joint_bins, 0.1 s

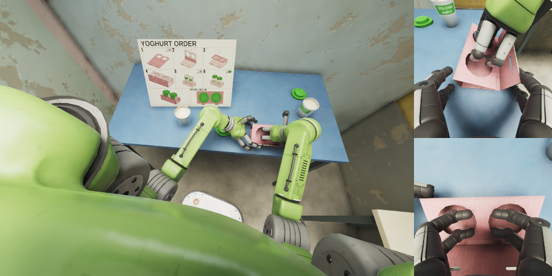R joints -5 -29 61 80 38 -105 113, 516 -137 22, 41 12 -90, 28 -96 0, 30, tips 18 -24 129, 18 22 129, -18 21 130, -18 -23 130. L joints -12 -32 59 74 69 -85 53, 477 -53 35, 30 -74 -60, -93 -35 -3, 111, tips 19 64 147, 18 -63 147, -18 -64 147, -18 64 147. Torso joints 633. Base. Camera 88 23 679, 41 16 -90, 37 -93 0

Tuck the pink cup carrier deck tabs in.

126 134 135 115 134 110 139 54 128 128 128 128 128 128 128 128 128 128 128 128 130 131 125 124 136 126 122 219 128 128 128 128 128 128 128 128 128 128 128 128 128 128 128 128
